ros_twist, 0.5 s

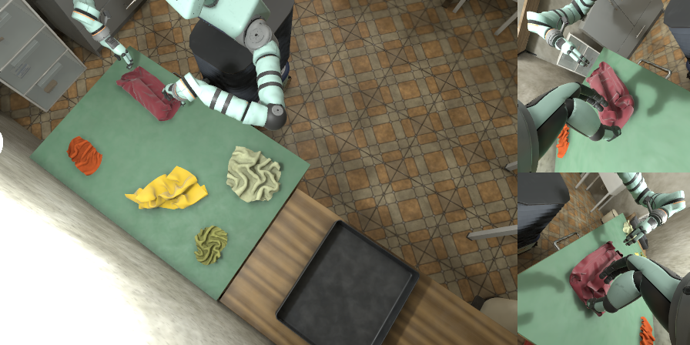R 495 -195 77, 18 0 -98, 0 100 0, 40, tips 13 13 105, 18 66 105, 4 66 105. L 510 75 79, 18 0 -98, -1 100 0, 40, tips 13 -13 104, 17 -65 106, 3 -66 105. Base. Camera 797 667 1245, -20 -15 -97, -57 82 -1

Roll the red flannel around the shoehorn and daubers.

right_twist: {linear: {x: -0.026, y: -0.006, z: 0.014}, angular: {x: 0.01, y: 0.32, z: 0.00}}
right_gripper: {position: 0.040}
right_thumb: {thumb_x: 0.000, thumb_y: 0.000, thumb_z: 0.000}
right_index: {index_x: 0.000, index_y: 0.000, index_z: 0.000}
right_middle: {middle_x: 0.000, middle_y: 0.000, middle_z: 0.000}
left_twist: {linear: {x: -0.039, y: 0.005, z: 0.013}, angular: {x: -0.01, y: 0.32, z: 0.00}}
left_gripper: {position: 0.041}
left_thumb: {thumb_x: 0.000, thumb_y: 0.000, thumb_z: 0.000}
left_index: {index_x: 0.000, index_y: 0.000, index_z: 0.000}
left_middle: {middle_x: 0.000, middle_y: 0.000, middle_z: 0.000}
cmd_vel: {linear: {x: 0.000, y: 0.000}, angular: {z: 0.000}}
